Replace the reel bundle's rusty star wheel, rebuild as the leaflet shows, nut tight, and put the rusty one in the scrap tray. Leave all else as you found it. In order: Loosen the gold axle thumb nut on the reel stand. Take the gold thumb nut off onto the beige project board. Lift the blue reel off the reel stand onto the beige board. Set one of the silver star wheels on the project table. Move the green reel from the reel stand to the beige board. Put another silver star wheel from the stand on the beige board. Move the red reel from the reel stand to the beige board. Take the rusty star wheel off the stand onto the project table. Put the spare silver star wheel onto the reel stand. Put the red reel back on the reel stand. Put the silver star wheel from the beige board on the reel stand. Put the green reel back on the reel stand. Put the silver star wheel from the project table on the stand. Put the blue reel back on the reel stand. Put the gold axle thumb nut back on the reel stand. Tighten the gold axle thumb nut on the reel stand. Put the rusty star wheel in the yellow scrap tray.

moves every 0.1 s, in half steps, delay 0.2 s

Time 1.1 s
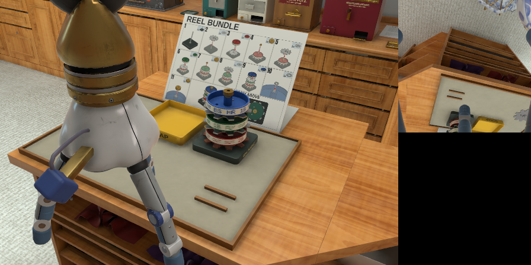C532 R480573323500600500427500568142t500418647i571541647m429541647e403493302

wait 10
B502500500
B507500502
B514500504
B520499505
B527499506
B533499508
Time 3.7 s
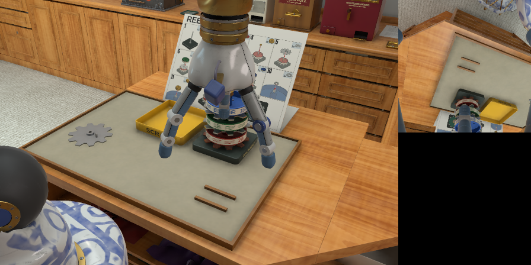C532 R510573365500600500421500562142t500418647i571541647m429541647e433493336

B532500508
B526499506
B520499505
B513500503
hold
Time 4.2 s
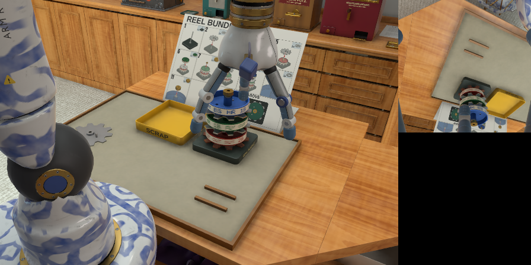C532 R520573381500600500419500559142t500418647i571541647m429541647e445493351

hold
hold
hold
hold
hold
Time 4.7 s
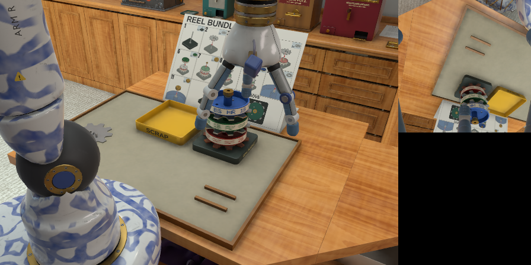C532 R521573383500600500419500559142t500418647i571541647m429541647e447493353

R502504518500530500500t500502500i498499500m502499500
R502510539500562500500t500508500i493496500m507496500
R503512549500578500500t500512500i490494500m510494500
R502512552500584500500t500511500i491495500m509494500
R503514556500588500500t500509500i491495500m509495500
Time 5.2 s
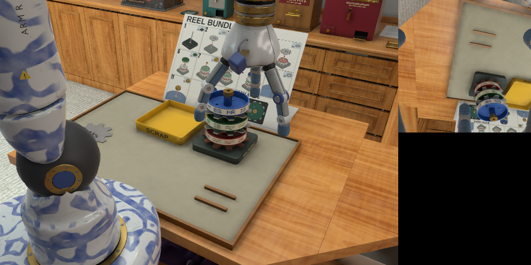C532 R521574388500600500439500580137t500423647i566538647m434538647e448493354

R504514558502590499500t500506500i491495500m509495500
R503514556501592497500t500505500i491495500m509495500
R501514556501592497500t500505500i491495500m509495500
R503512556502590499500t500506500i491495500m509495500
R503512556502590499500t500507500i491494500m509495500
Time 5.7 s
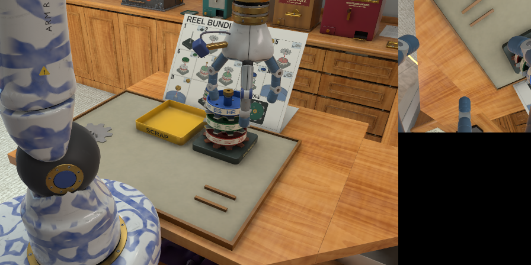C532 R522578402501600500516500599107t500436647i552530647m448530647e455493359

R503514556502592499500t500508500i491494500m510494500
R501514556502592499500t500508500i490494500m510494500
R503514556502590499500t500508500i490494500m510494500
R503514556502590499500t500508500i489494500m510494500
R503514556502590499500t500509500i489494500m511494500
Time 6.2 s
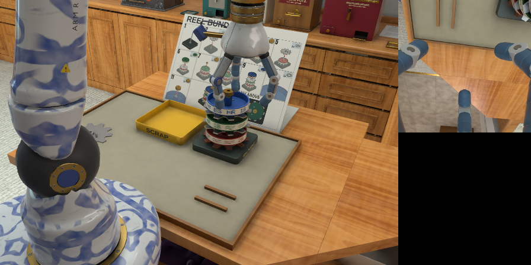C532 R522581417500600500584500554079t500447647i539522647m461522647e464495365

R503512556502592499500t500511500i495497500m505497500
R503512556502592499500t500512500i495497500m505497500
R503514556500590500500t500513500i497498500m503498500
R503514556499590498500t500504499i493496498m507496498
R503514556501592497500t500513495i481489492m519489492
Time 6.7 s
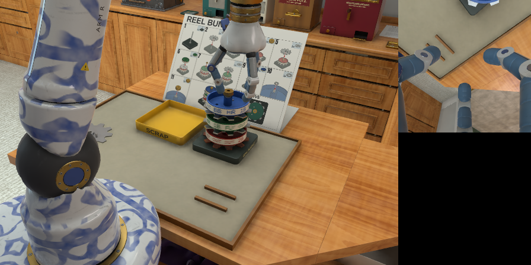C532 R523585432500600500597500474053t500462647i528516647m472516647e471497373

R501514556501592497500t500502499i498499499m502499499
R503514556502590499500t500510498i492496497m508496497
R504514558502590499500t500498503i510506504m490506504
R503514556501590497500t500498502e513522540
R501514556501592497500
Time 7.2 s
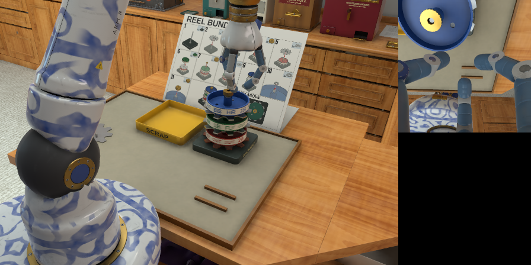C532 R524589447499600499546500411029t500473645i518510644m482511644e477502385

R503512556501592497500
R503512554501588497500
R502514552502584499500
R503514541500570500500e468530563
R502510531500554500500e433536580
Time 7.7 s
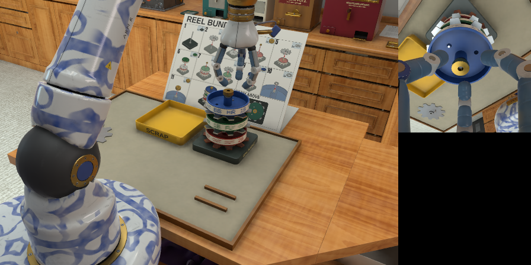C532 R525592462500600500466500406044t500470647i526515647m474515647e479509397

R499504530501544497500e421544582
R502498518501528497500e446534555
R504496507501510497500e476514523
Re494502502
hold
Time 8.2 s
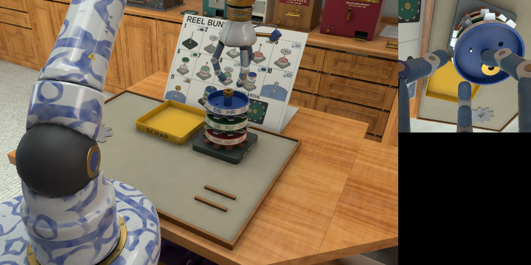C532 R525594469500600500432500427044t500470647i526515647m474515647e466519414

hold
R499492498
R499482496
R496470493
R493462485
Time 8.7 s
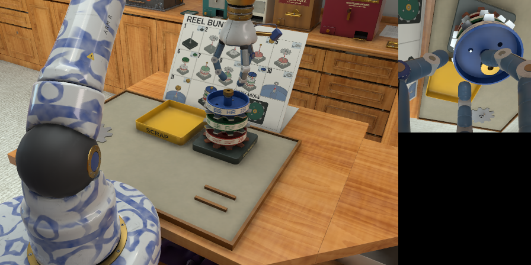C532 R525593469500600500432500427044t500470647i526515647m474515647e466519415

R485474473
R479494462e473474475
R479506467
R484506476
R494504487
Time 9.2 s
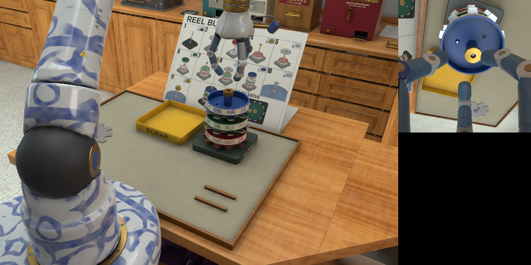C532 R522588463500600501432501427044t500470647i526515647m474515647e462514410

hold
hold
R500500500500502500500
hold
hold
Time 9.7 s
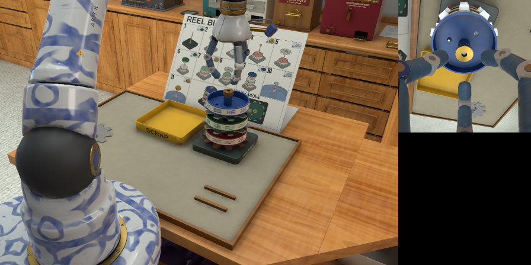C532 R520589461500600500432500427044t500470647i526515647m474515647e460512408

R500514500
R500530500500498500500
R500540500
R500542500
R500534500
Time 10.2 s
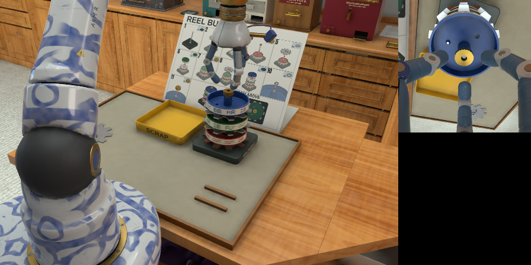C532 R520593461500600500432500427044t500470647i526515647m474515647e460512408

R500522500t500504500i497498500m503498500
R500510500t500506500i495497500m505497500
R500504500
Rt500506500i495497500m505497500
Rt500506500i495497500m505497500
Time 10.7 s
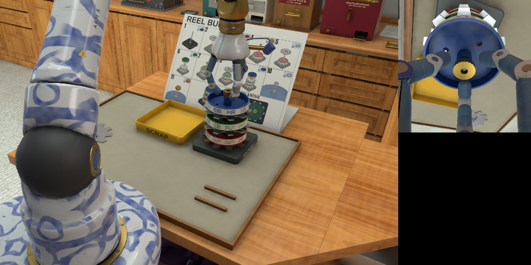C532 R520599461500600500432500427037t500474647i523513647m477513647e460514410

Rt500506500i495497500m505497500
Rt500506500i495497500m505497500
Rt500506500i495497500m505497500
Rt500502499i498499499m502499499
Rt500506497i493496496m508495496
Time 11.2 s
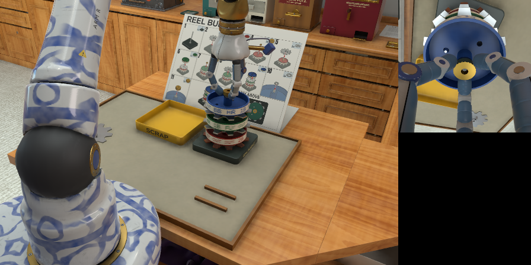C532 R520599461500600500432500427022t500482648i517510647m483510647e460514410

Rt500511494i487492492m514492492
Rt500514493i483490490m517490490
Ri484491491
hold
Ri484492492
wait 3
R497496499
hold
hold
R498496501500454500500
R500498500500408500500i484493492m516490491
R497498499501386502500
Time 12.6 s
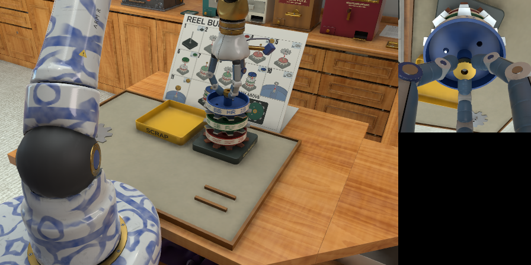C532 R520600461500600500432500427019t500483646i516508646m484509646e460514410

R496498499500384500500i489489493m519494491
R499496498500384500500i489485492m519498492
R501496497500386500500i491482492m519503493
R501496497500386500500i493479492m519505493
R501498497500384500500
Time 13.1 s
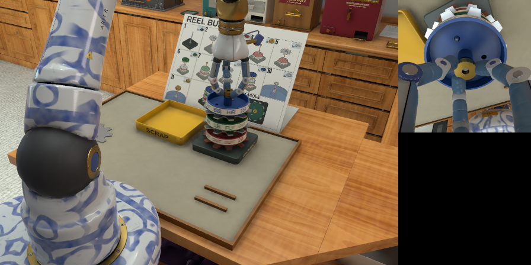C532 R520600461500600501519500402019t500483646i511515646m483501645e465511406

R504498501500384500500
R505498503500386500500
R503498503500388500500
R503498503500386500500
R501498504500386500500i486483490m516501493
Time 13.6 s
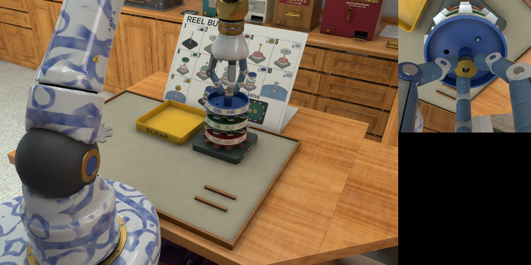C532 R520599460500600500594500467019t500483646i517511647m486506646e470509402

R501500504500386500500
R499500504499386503500
R499498504499386503500
R497500505500386500500
R497500503500386500500
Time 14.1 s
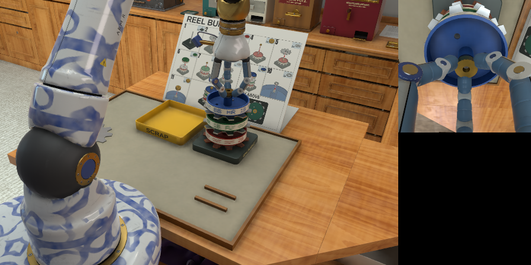C532 R520599460500600500577500564019t500483646i518510647m487508646e475509398

R495500504500386500500
R494500502500386500500
R494500500500386500500
R494500500498386501500
R495500497498386501500i484484489m514500494
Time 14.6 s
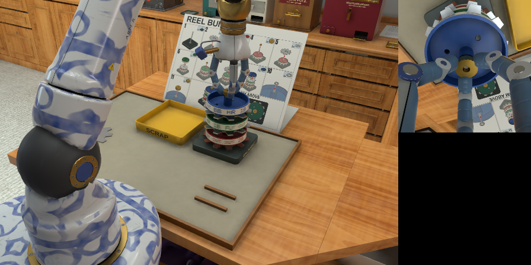C532 R521599461500600501483499599019t500483646i518509647m487508645e480509395

R495500497498386501500
R494500496498386501500
R496500495500386500500
R498500494500386500500
R498500494498386501500i483485489m513500494
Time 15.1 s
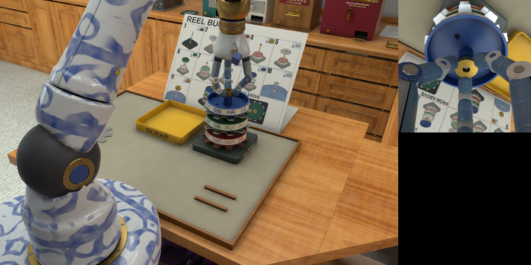C532 R520599462500600501407500535019t500483646i518509647m487508646e485509393

R500500494498386501500e514502491
R500500494500390500500
R502500493500408500500
R504500494500430500500t501512494m512500495
R504502494500440500500e520508489
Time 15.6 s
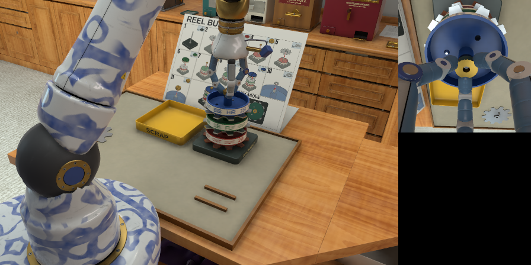C532 R519599462500600501422501438019t500483646i519509647m487508645e489510390

R504502494500448500500e543518478
R505500496500468500500e542518480
hold
hold
Rt501511495i483487490m510498496
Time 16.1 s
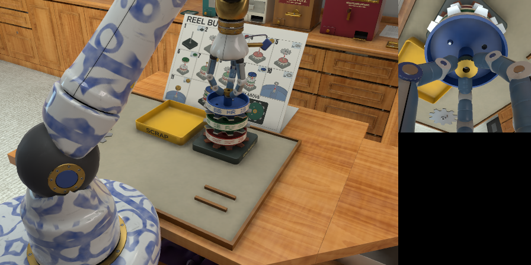C532 R519599461500600501462501407019t500483646i518509647m487509646e496513386

Rt500506498i492493496m505500498
R505498496500508500500t500499500i500499500m500501500e511504494
R505498496500548500500i501500500m499501500e508502498
R505500496500590500500t500499500i502500500m499501500
R501500497500610500500t500499499i502501500m500501499
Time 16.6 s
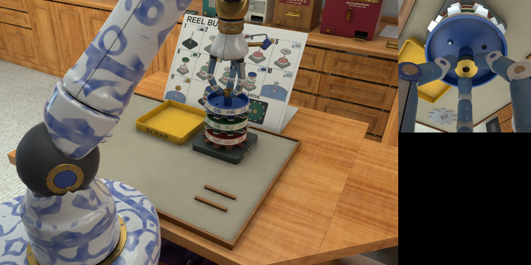C532 R520599461500600501458501409022t500482647i519509647m485509646e497513386

R500500500500614500500t500497499i504502500m499500499
R502500499500614500500t500497499i502502500m497500499
R502500499500614500500t500497500
R500500500500614500500t500499500
R500498500500614500500
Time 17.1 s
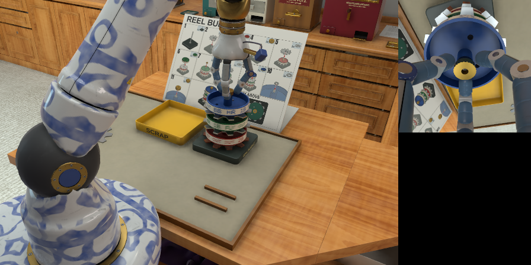C532 R520599461500600501401500486029t500478646i522511647m482511646e493511388

R500498500500614500500
R500500500500614500500t500499501m499501501
R500500500500612500500i499501500m498501501
R500500500500612500500
R500498500500614500500
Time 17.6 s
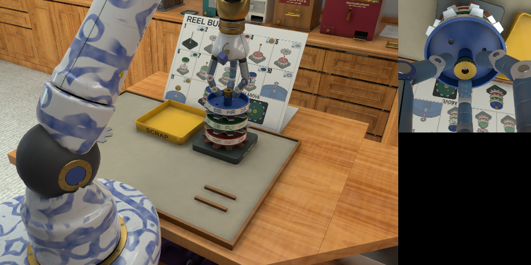C532 R520599461500600501438500579031t500477647i522511647m481512646e487509391

R500498500500614500500
R500500500501614502500
R500500500500612500500
R500500500500612500500
R498500501500614500500
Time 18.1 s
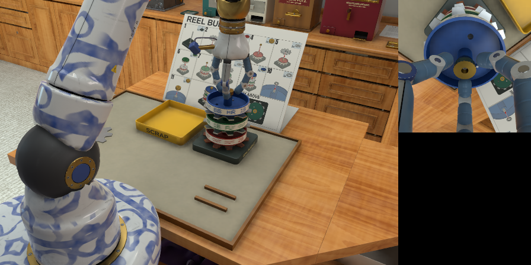C532 R520599461500600500536500593032t500476647i521512647m480512646e482509394

R499500498500614500500
R499498498500614500500
R500498500502612499500
R500500500501612497500
R500500500499614498500
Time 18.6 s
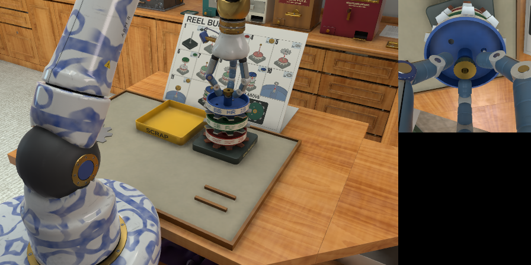C532 R520599461499600500599500516032t500476647i521512647m480512646e477509397

R500500500500614500500
R500500500500614500500
R500500500500612500500
R500498500500612500500
R500498500500614500500
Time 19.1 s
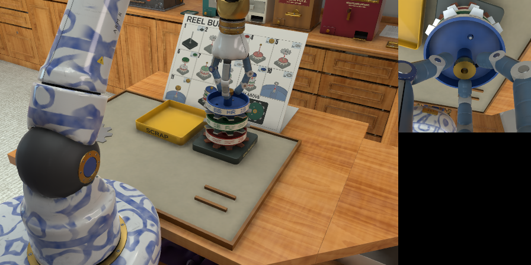C532 R520599461500600500564500423032t500476647i521512647m480512646e473509400

R499500498500614500500
R499500498500612500500t500504499i497498499m502499500
R500500500500604500500t500506499i495497499m504497500
R500500500499596498500t500506500i495497500e475510521
R500500500499572498500t500499500i496497500m504497500e467514528
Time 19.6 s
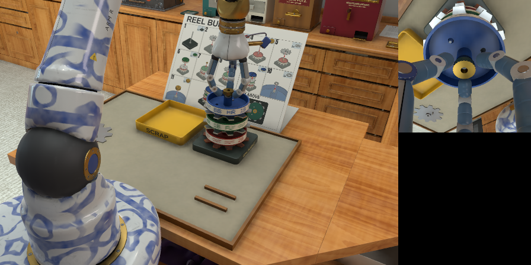C532 R520599461499600501467500406029t500478647i520512647m480512646e468510404

R500498500500534500500t500499500i499499500m504498500
R500500500500508500500t500503499i497499499m502499499
Rt500507498i493497497m505497497
Rt500510496i489495494m509494494
Rt500507498i491496496m508495496
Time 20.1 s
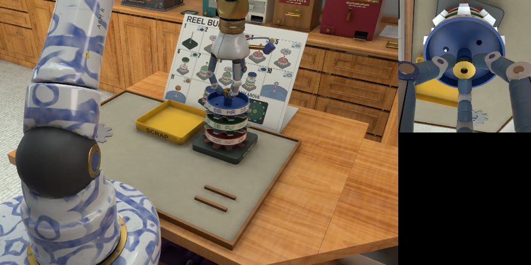C532 R520599461500600501432500427023t500480647i517509647m484510647e463512408

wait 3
R500500500500454500500
R500500500500408500500
R500500500500388500500
R500500500500386500500t500507497i491494496m509495496
R500500500500386500500t500508496i490494495m511495495
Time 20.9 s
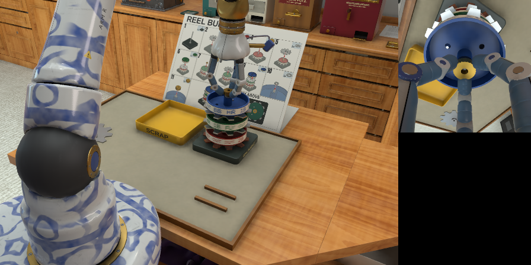C532 R520599461500600501459501409021t500482647i516510646m484509646e465511406

R499500498498386501500i490493495
R499500498498386501500
R499500498500388500500t500509496
R499500498500388500500
R499500498500386500500
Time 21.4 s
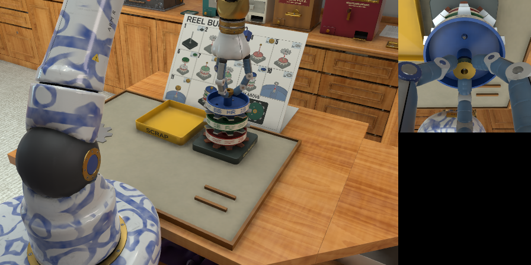C532 R520599461500600500558500418020t500482646i516509646m484510646e470510403

R502500499500386500500
R501500497500386500500
R502500499498386501500
R502500499498388501500i489495494
R502502499500388500500
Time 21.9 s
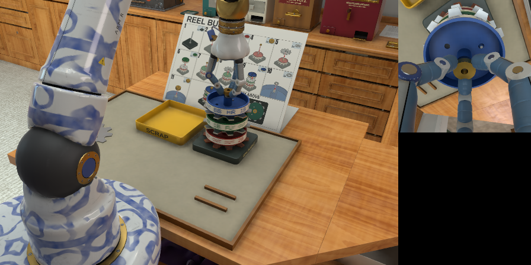C532 R520599461500600501600499508020t500482646i516509646m484510646e474509399

R502502499500386500500
R502500499500386500500
R502500499498386501500
R502502499498386501500
R502502499500388500500
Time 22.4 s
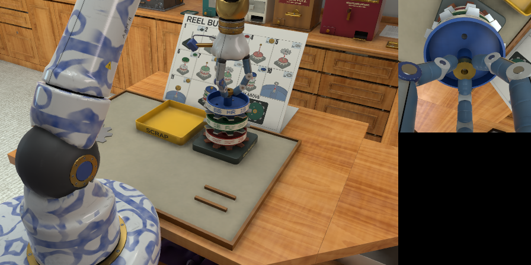C532 R520599461500600501544499590020t500482646i516509646m484510646e479508396

R502500499501388502500
R503502501500386500500
R503502501500386500500
R501502502500386500500
R501502502500386500500
